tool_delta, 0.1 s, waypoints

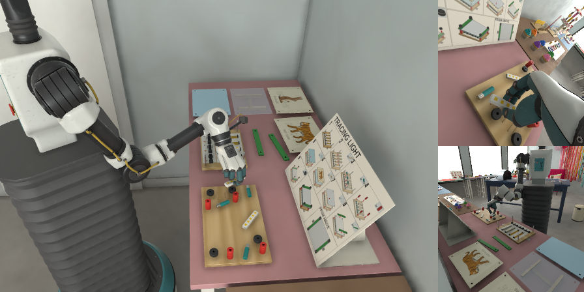R 61 825 851, 1 100 -2, 51 -3 -86, 10, tips 15 32 124, 24 56 125, 6 57 125, -10 42 56, -22 42 51. Base. Camera 906, 0 62 78, 100 -1 0

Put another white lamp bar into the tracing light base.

R500500500500500499490t503529488i497486494m499488493r500499501l500500500 B508474576
